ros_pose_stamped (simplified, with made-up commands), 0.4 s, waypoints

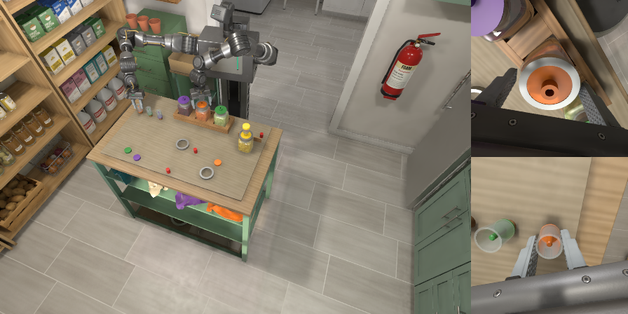R 448 -509 70, 14 3 -99, 20 -98 0, 34. L 415 -80 147, 0 0 -100, -51 86 0, 92. Base. Camera 1609 432 1341, -58 -15 -80, -24 97 -1
right_pose: {position: {x: 0.4479, y: -0.5085, z: 0.0696}, orientation: {x: -0.993, y: -0.099, z: -0.069, w: 0.006}}
right_gripper: {position: 0.0336}
left_pose: {position: {x: 0.4151, y: -0.0801, z: 0.1465}, orientation: {x: 0.266, y: -0.964, z: 0.000, w: 0.000}}
left_gripper: {position: 0.0915}
base: {forward: 0.0000, left: 0.0000, turn_left: 0.000}

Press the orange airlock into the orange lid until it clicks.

right_pose: {position: {x: 0.4479, y: -0.5088, z: 0.0696}, orientation: {x: -0.993, y: -0.098, z: -0.069, w: 0.006}}
right_gripper: {position: 0.0238}
left_pose: {position: {x: 0.4156, y: -0.0800, z: 0.1637}, orientation: {x: 0.411, y: -0.912, z: -0.001, w: 0.001}}
